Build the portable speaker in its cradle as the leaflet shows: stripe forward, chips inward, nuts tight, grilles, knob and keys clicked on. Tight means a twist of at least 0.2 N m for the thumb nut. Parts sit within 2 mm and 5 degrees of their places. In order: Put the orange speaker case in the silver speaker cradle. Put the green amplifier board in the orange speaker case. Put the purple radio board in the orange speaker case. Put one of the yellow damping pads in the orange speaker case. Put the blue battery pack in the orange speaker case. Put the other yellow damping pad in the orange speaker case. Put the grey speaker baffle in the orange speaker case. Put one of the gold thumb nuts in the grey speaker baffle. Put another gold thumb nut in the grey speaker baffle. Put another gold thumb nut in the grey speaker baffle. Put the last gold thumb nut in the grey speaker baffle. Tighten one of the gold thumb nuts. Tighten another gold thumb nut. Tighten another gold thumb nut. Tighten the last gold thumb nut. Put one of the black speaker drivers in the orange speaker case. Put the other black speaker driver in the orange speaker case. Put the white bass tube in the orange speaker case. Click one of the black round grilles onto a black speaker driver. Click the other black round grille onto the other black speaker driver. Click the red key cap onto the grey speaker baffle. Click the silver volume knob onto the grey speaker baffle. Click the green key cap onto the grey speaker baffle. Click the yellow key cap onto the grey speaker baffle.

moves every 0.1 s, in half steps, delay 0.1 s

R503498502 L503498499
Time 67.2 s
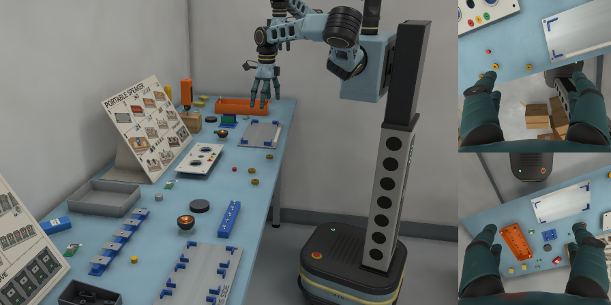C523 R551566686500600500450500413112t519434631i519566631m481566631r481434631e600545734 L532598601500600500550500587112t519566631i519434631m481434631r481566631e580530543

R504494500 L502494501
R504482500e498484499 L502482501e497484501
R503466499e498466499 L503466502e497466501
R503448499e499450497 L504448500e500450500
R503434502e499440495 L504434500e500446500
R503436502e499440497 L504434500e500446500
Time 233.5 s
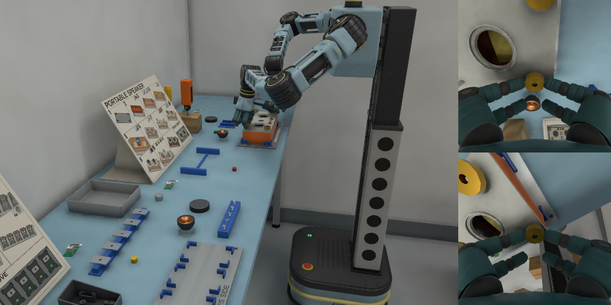C523 R552634676510599490572500569021t519482609i519519609m481518609r481482609e572546746 L512635632486599504469500405020t519518609i519481609m481482609r481518609e543578557

Ri500500499m500495500r500505500 Li500500499m500505500r500495500
Rm500495500r500505500 Lm500505500r500495500
Rm500495500r500505500 Lm500505500r500495500
Rm500495500r500505500 Lm500505500r500495500
Rm500495500r500505500 Lm500505500r500495500
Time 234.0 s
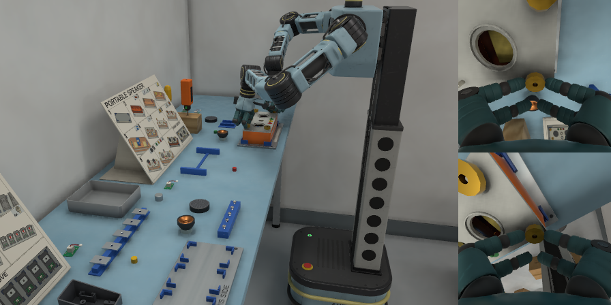C523 R552634677510599490572500569023t519481609i519520609m481511609r481489609e572546746 L512635633486599504469500405022t519520609i519481609m481489609r481511609e543578557

Rm500495500r500505500 Lm500505500r500495500
Rt500502499i500498499m500499499r500501499 Lt500499499i500502499m500501499r500499499
Rt500505497i500493496m500496496r500504496 Lt500496497i500506496m500504496r500496496
Rt500507495i500489493m500492492r500508492 Lt500493496i500511494m500508493r500492493
Rt500507495i500489493m500491492r500509492 Lt500492495i500511493m500509492r500491492
Rt500507496i500489494 Li500511494r500492494
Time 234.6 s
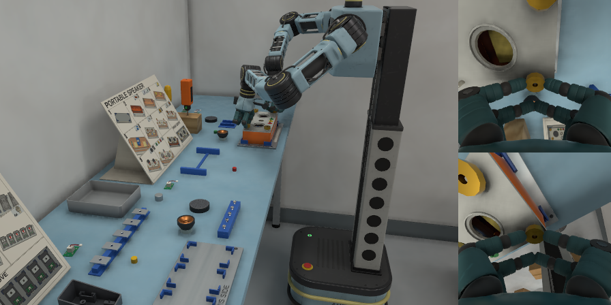C523 R552634677510599490572500569019t519483608i519518608m481506607r481495607e572546746 L512635633486599504469500405018t519518608i519483608m481494607r481505607e543578557

Rr500508495 Lt500493496m500508494r500492494
hold
hold
R494498494500546500500 L506498506500548500500e491484495
R486498492500594500500 L511498513500594500500
R480498490499632502500 L517498515500630500500
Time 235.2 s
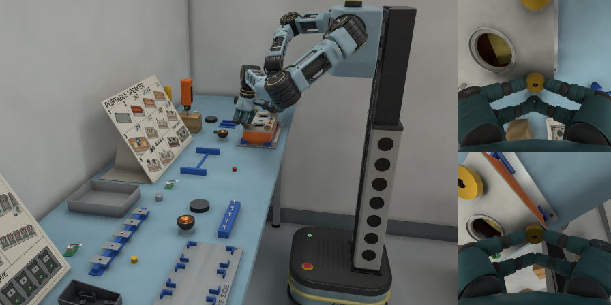C523 R552634676509599489580499560018t519483608i519517608m481506607r481495607e572546746 L513635633487599506458500409018t519518608i519484608m481494607r481505607e543577557

R478498494501646503500 L520498514500644500500
R477498500502652501500 L524498510500650500500
R476498504500654500500 L525498506500652500500
R478498510500654500500e511520504 L525498501500652500500
R480500514499654502500i500489492m500492494r500508494 L525498497500652500500
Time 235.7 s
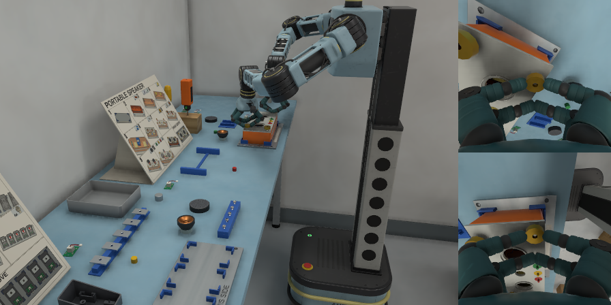C523 R547634676495599487593500464018t519483608i519518609m481506607r481495607e576551748 L517635636498599514401500487018t519518608i519484608m481494607r481505607e540572555

R484500519501654503500 L524498491501652498500
R488500521502654501500 L523498486501652498500
R493498524500654500500 L519498481500652500500
R497498524499652502500e506530494 L515498479500652500500
R504498524499652502500e504526493 L510498476500652500500
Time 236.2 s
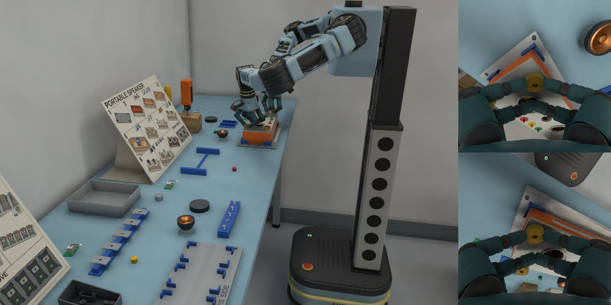C523 R543635680487599498513500401018t519483608i519517608m481506607r481495607e578556748 L521635634511599508440500580018t519518608i519484608m481494607r481505607e538568557

R509498524502652501500e502526492 L506498475500652500500
R514498520502654501500e502528492 L501498475500652500500
R519500519502654501500e505530491 L497500475500652500500
R522498513500654500500e508532491 L490498478500650500500
R524498510500654500500e510532492 L486498480500650500500
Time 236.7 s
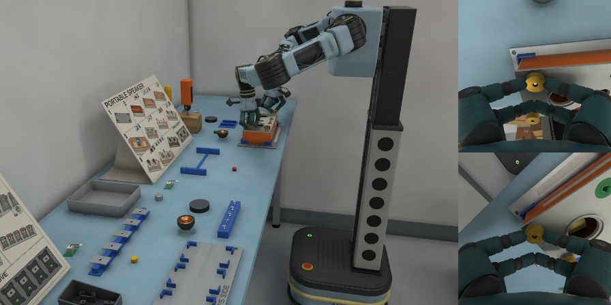C523 R545635684492599511419500441018t519483608i519517608m481506607r481495607e579562747 L522635629512599494541500591018t519518608i519484608m481494607r481505607e535564559

R526498504500654500500e511532493 L484498484498652499500
R526500499502654501500e513532494 L479498488498652499500t500494497i500511492
R525500494502652501500e516532493 L478498494498652499500
R525498489502652501500e518530494 L478500498500652500500
R521498485500654500500e519530495 L479500504500652500500
